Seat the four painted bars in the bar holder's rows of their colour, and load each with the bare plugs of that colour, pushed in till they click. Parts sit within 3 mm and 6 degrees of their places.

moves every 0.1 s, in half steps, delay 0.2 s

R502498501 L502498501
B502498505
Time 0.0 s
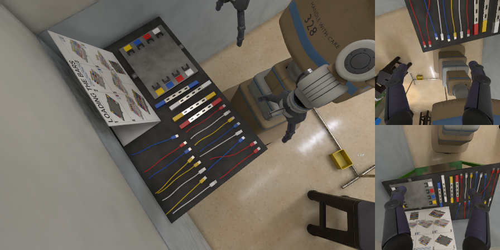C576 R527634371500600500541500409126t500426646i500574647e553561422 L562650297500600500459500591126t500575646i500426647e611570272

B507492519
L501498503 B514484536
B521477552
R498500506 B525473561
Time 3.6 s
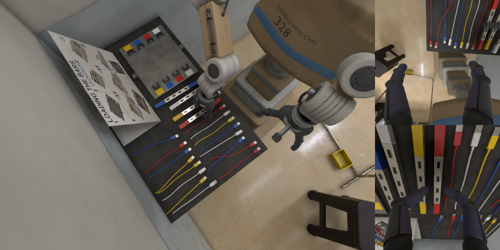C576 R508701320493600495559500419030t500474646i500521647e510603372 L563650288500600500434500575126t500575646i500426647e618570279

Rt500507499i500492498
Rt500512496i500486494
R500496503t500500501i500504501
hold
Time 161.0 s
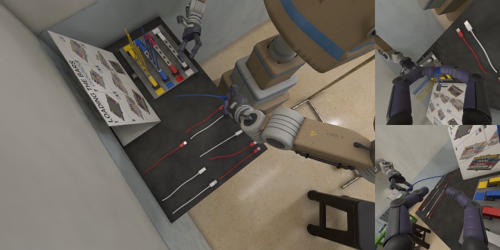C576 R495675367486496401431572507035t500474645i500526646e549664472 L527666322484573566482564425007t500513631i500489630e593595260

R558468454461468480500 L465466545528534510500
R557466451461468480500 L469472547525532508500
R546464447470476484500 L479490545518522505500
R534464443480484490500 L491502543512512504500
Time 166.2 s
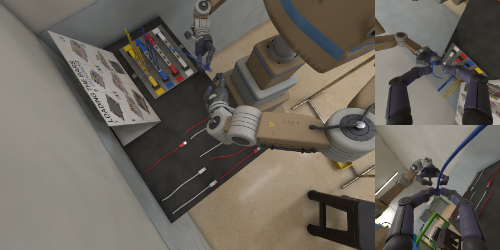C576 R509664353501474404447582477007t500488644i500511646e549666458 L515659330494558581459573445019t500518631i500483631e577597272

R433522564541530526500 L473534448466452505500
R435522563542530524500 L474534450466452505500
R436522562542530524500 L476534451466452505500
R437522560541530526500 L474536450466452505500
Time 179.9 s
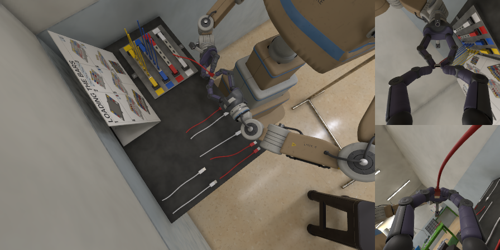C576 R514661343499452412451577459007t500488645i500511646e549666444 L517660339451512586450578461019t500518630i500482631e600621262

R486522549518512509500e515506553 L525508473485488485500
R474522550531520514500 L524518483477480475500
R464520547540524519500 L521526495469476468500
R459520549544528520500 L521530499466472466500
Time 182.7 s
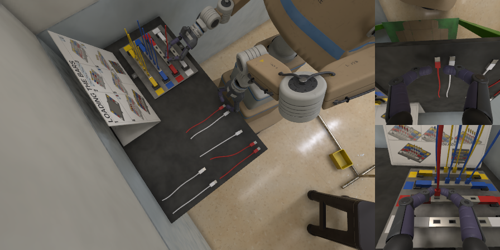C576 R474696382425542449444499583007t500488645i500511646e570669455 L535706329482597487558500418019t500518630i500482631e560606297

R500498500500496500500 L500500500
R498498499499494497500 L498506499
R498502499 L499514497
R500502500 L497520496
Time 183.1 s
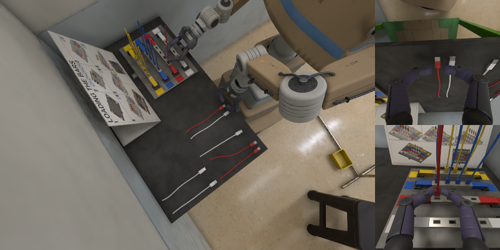C576 R473696382426542448443499582007t500488645i500511646e570669455 L534706329482597487558500418019t500518630i500482631e560606297

R503504499 L499520497
R503504499 L501516498
R503506499 L503512499
R502506501
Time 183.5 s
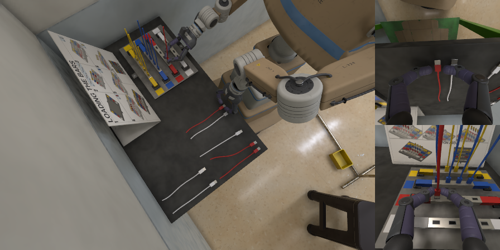C576 R473698381427543447442500581007t500488645i500511646e569669456 L533710328482597487558500418019t500518630i500482631e560609298

L500500500
hold
hold
hold
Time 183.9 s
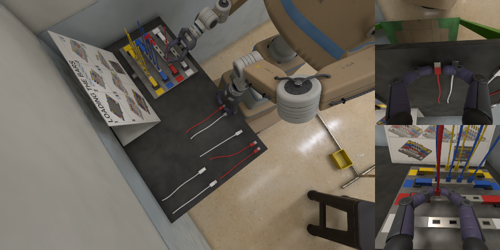C576 R473699381426542447442500581007t500488645i500511646e569669456 L533712328482597487558500418019t500518630i500482631e560610298

R503504499 L502500501t500495500i500504500
R503508499 L502502501t500494500i500505500
R502510501 Li500505500
R502510501 Lt500497500i500506499
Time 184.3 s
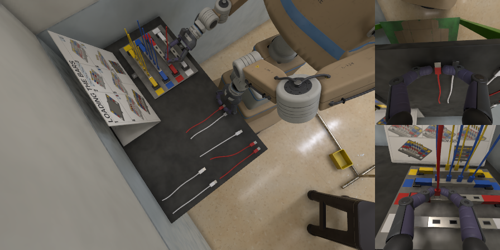C576 R473699381426542447442500581007t500488645i500511646e569669456 L533712328482597487558500418015t500515630i500484631e560610298

R502512501 Lt500502500i500501499
R503514499 Lt500499499i500505497
L503500499t500499498
Lt500497499i500505498
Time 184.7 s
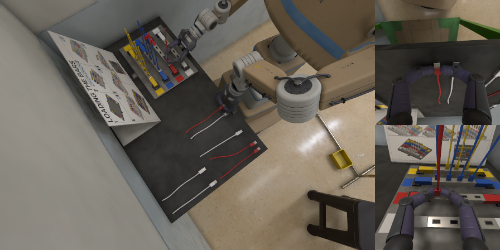C576 R473701381426542447442500581006t500488645i500511646e568669455 L533712328482597487558500418009t500513629i500487630e560611298

Lt500498499
R504506502
hold
R504504502t500517492i500473486 L502496501
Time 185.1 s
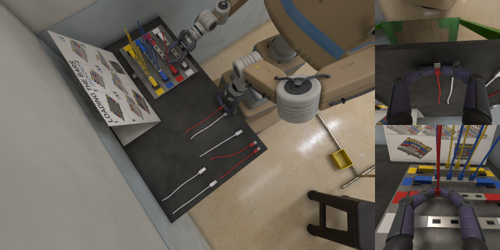C576 R473701381426542447442500581006t500488645i500511646e568669455 L533712328481597487558500418008t500513629i500488630e560611298

R504500502t500505498i500491497 L502490501e496490503
R504494502t500499500i500501500 L502480501e496480500
Rt500497500i500503500 L502464501t500497499i500506498
R504492502t500495500i500506500 L502448501t500496498i500506497
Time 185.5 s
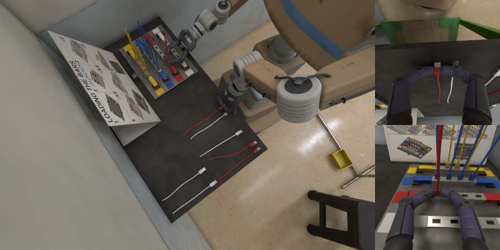C576 R473701381426542447442500581008t500487645i500512646e569669455 L533711328482597487558500418008t500513629i500488630e560610298

R511486506t500486500i500514500 L504434500t500495498i500507497
R520478513t500488501i500512500 L504422502502502501500t500494497i500508496
R538466522498498499500t500493500i500508500 L499416502508510502500i500509495
R550460526493494496500t500499500 L495420502516520504500t500493496i500510494
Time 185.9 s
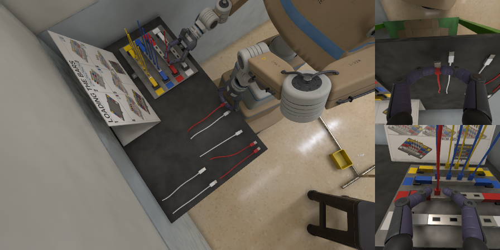C576 R474700382427543447442500581027t500477646i500521647e569669456 L534700328481597487557501418008t500513630i500488631e560603296

R548458507480486490500 L489436503524528506500i500511494
R541460483470478484500 L485450503529534509500t500492495i500512493
R535464468463472481500e455492551 L483458502531536509500i500513492e557490426
R534466466462470478500 L483462502531536509500t500491495i500514492e557496435
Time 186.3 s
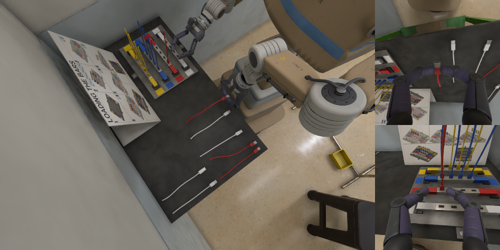C576 R484692385433541439437511577035t500474646i500526647e575668464 L532685330477597503544514411007t500512630i500488631e565593286

R534468466460468477500 L482462504531536509500e554506445
R534468466458468476500e450492519 L482462504533536510500t500490494i500515491e549508453
R535468464458468476500 L483462502533536510500
R535464464460468477500 L481460501532536512500i500517490
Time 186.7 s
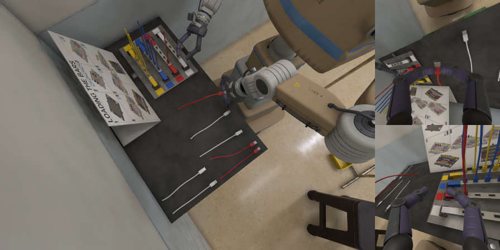C576 R491685377453530417427540555035t500474646i500526647e567667473 L528677331475592531518536408007t500512630i500488631e577591272

R535468464460468477500 L481464501530536511500t500489493i500518489
R533466463458468476500 L482462504531536509500t500490493i500516490
R533466463457468478500 L482462504531536509500t500491494i500514492
R534466461459468479500 L482464504531536509500t500492495i500512493
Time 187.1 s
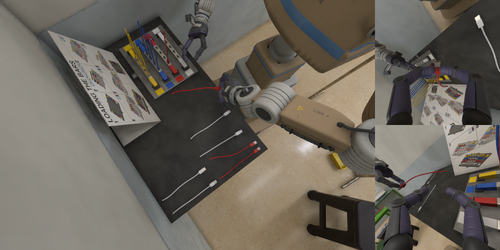C576 R499678369476510403427564524035t500474646i500526647e559666473 L524669332480580556491556417007t500512630i500488631e583593266

R535468462460468477500 L483466507531534509500t500491494i500514492
R534468461460470477500 L485468508529532509500t500492495i500512493
R534466461462470478500 L485468508527532509500t500493496i500511494
R534466457463472481500 L487474511523528508500t500495496i500509495
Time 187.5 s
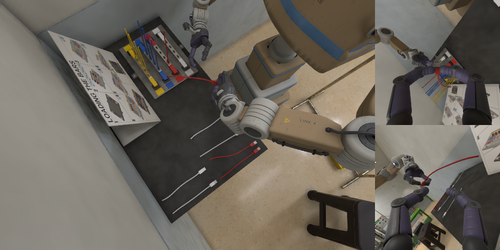C576 R506671361498483402437577488035t500474646i500526647e550666465 L520662334492564576469571437007t500512630i500488631e581595268

R529464449472478485500 L492488523518520505500
R523466447482486491500 L497502532512512504500t500494496i500510494
R516472456491492495500 L501506528505506503500i500509495
R509482473 L504504518
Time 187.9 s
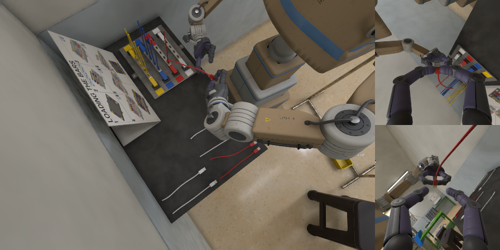C576 R512664351511459409452578459035t500474646i500526647e541664452 L517658337504552585455577455007t500512630i500488631e574597275

R504490488
hold
hold
hold
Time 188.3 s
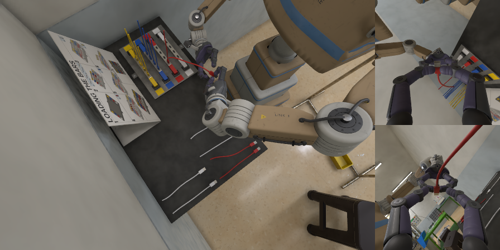C576 R514661345513457411454577456035t500474646i500526647e540663446 L517659340505551586454577457007t500512630i500488631e572599277

R503494495496500500500t500504500i500495500
R506492489490500502500
R506490488489500503500t500504500i500495500
R505492491492500503500t500504500i500495500
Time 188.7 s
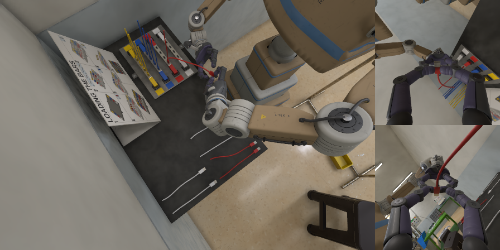C576 R514660345513455412454576455032t500476646i500524647e539663445 L517659340505551586454577457007t500512630i500488631e572599276

Rt500504500i500495500
Rt500504500i500495500
Rt500504500i500495500
Rt500504500i500495500
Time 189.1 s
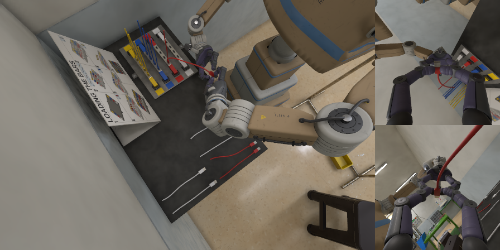C576 R514660343513451414453574451021t500481646i500518647e537661442 L517659340505551586454577457007t500512630i500488631e572599276

R502496501t500504500i500495500
Rt500504500i500495500
Rt500504500i500495500
Rt500505498i500492496
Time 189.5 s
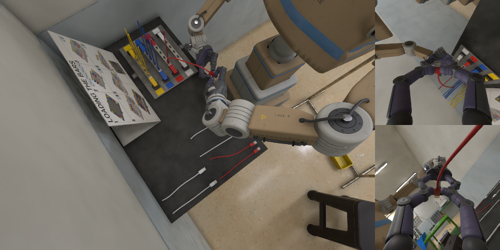C576 R514660343513451414453574451012t500485646i500514647e537661442 L517659340505551586454577457007t500512630i500488631e572599276

Rt500514493i500478488
Rt500523487i500466478
Rt500524486i500464477
Rt500524487
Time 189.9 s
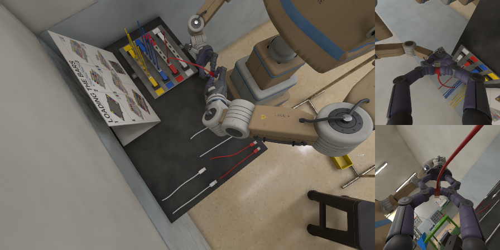C576 R514659343513451414453574451008t500487645i500512646e537661442 L517659340505551586454577457007t500512630i500488631e572599276

hold
Lt500497499i500505498
Lt500501500i500501500
Lt500502500i500498500
Lt500505500i500495500
Li500494499
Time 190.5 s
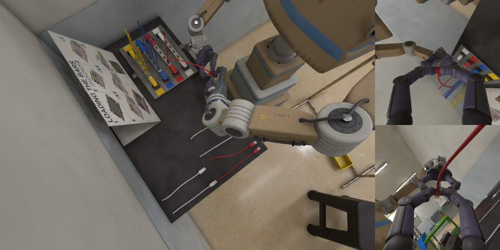C576 R514659343513451414453574451007t500488645i500511646e537661442 L517659340505551586454577457007t500512630i500488632e572599276

hold
hold
hold
hold
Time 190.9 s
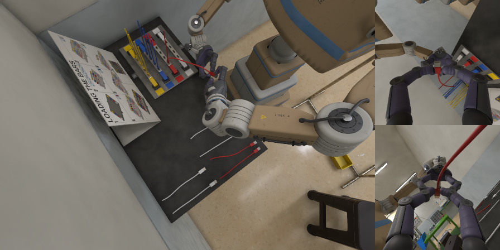C576 R514659343513451414453574451007t500488645i500511646e537661442 L517659340505551586454577457017t500517630i500483631e572599276

hold
R502498505 L503496499
R502502510 L502494496
R497508523502502501500 L503490486498498499500
R491516538507506504500 L507486470496496498500
R484518548516512508500 L519492460490490497500
